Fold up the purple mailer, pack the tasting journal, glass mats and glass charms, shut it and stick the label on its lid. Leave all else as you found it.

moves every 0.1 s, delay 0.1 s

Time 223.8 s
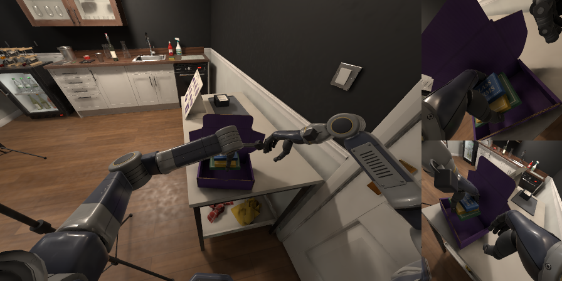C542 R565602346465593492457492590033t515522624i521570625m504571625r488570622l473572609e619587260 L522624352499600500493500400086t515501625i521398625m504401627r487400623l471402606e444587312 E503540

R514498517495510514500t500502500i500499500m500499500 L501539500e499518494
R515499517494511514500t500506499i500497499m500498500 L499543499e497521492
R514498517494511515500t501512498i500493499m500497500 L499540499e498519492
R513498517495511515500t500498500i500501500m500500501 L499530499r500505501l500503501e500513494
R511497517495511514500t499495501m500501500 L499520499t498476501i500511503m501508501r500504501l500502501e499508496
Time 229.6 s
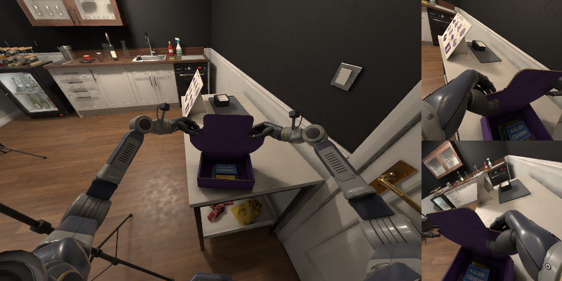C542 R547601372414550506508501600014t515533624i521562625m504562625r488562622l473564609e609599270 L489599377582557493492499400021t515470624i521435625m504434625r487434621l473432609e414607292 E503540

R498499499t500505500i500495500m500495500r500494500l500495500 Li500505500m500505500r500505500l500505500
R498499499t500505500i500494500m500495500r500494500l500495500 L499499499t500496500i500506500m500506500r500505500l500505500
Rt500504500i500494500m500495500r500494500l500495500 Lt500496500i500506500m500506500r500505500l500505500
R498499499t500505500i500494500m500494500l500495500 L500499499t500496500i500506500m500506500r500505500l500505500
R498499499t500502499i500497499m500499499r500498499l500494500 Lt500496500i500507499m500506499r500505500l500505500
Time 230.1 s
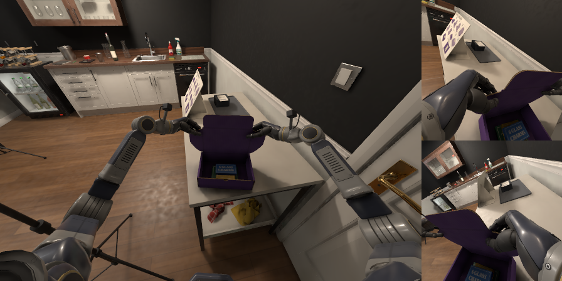C542 R546600372414550506508501600001t515538625i521554626m504555626r488554623l472556609e609599270 L490599377582557493492499400005t515463624i521444626m504444626r487442621l473441609e413607292 E503540

R497500498t502517493i499492496m500497497r500496498 Lt500496500m500505500r500505500l500505500
R497502498t504530485i498486493m501494496r501495498 Lt500493498m500502499r500508500l500507500
R498504499t506538479i498482491m501491496r501495498l501498499 Lt502478491i499511495m501505497
R499508499t505536480i499481491r501494497l501497499 Lt505466482i498518491m501508495r501505498
R499511499 Lt505464479i498520489m501510494r502507497
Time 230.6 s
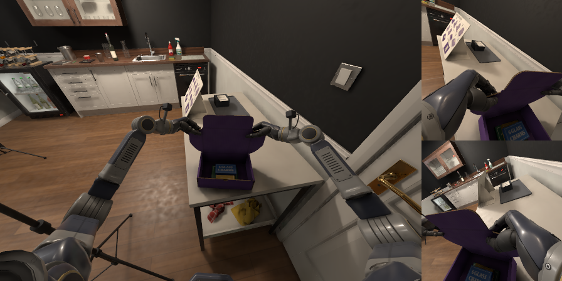C542 R546601373414550507508500600000t515540624i521552625m504553624r488553622l473552609e608600270 L490599377582557493492500400000t515460624i521447626m504447625r487449623l472449610e414607292 E503540

R498512499m500492496 L500500498500495500500t505464479i497522489m500511494l501502499e496499498
Rr501495498 L500499497500488500500r501506497e495504493
Ri498481490 L500499495499483500500r501506497
L500500494499481500500m502510495
L501500494500480500500
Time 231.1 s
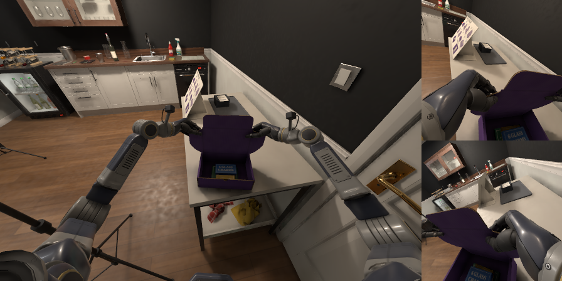C542 R546601373413549507508499600000t517541624i522552625m504552624r488552621l474551609e608601271 L490600376581558512514500401000t516460624i522448625m503448625r487449622l473450609e412610289 E503540

L501500495499480500500
L502499495499481500500
L502499495499481500500
L503499495500480500500
L503500495500480499500e517504507
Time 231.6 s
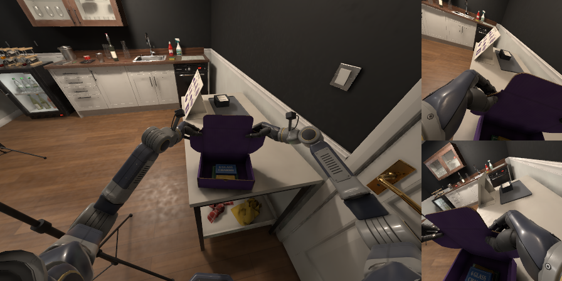C542 R546601373413549507508499600000t517541624i523552625m504552624r488552622l474551609e608601271 L490599375573558537545500411000t516460624i522448625m505448625r488449622l473450609e419616288 E503540

L503500495500480499500e517501509
L504499496499480500500
L504499496499480500500
L504500496500481499500
L505499496500481499500
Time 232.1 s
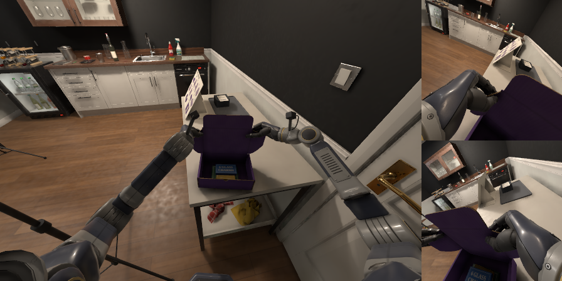C542 R546601373413549507508499600000t517541624i523552625m504552624r488552622l474551609e608600271 L491599374554558561574500433000t516460624i522448626m505448625r488449622l473450609e429616293 E503540

L505499497500480499500
L505499497500480500500e525488517
L505499497500480500500
L505499498500480499500
L506499498500480499500
